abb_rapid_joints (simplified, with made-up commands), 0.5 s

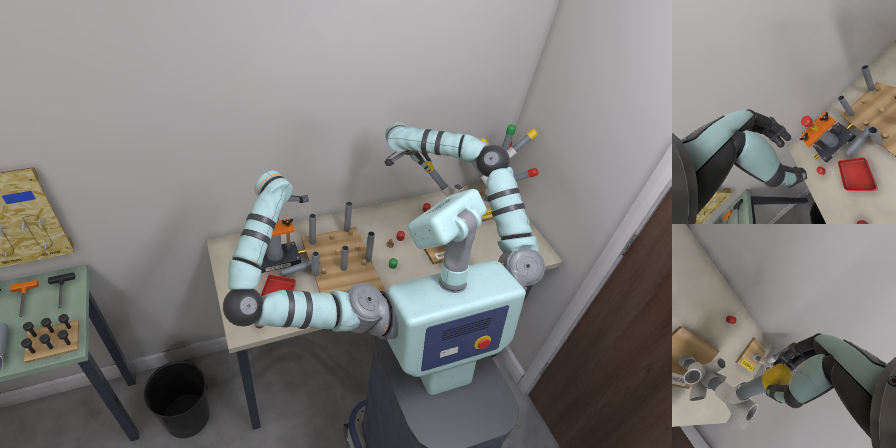R joints 135 36 -113 69 145 -133 100, 558 -171 356, -43 -56 -71, 88 -43 -19, 22, tips 12 22 104, 21 56 105, 5 57 105. L joints 112 111 -66 114 133 -102 64, 422 381 417, 0 0 -100, -100 0 0, 41, tips 13 -12 105, 20 -66 105, 5 -66 105. Torso joints 207. Base. Camera -575 557 1417, 65 -24 -72, -31 -95 3
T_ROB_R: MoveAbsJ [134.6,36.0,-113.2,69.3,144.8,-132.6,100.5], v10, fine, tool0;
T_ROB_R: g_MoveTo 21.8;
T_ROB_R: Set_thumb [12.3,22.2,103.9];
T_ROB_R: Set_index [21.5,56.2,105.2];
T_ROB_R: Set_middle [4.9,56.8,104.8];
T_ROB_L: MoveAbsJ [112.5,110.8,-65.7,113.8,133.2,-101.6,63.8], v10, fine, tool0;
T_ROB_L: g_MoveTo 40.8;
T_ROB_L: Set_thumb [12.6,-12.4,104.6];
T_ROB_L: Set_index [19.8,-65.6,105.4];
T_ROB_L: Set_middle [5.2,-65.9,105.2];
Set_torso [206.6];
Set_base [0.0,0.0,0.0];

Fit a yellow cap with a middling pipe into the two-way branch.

T_ROB_R: MoveAbsJ [134.4,37.6,-113.5,72.2,144.3,-131.8,101.3], v30, fine, tool0;
T_ROB_R: g_MoveTo 6.7;
T_ROB_R: Set_thumb [17.3,59.1,85.4];
T_ROB_R: Set_index [17.5,35.6,97.2];
T_ROB_R: Set_middle [4.9,38.2,96.2];
T_ROB_L: MoveAbsJ [112.7,110.5,-65.4,113.9,133.4,-102.1,64.5], v10, fine, tool0;
T_ROB_L: Set_thumb [12.4,-12.5,104.6];
Set_base [-0.1,-0.1,0.0];
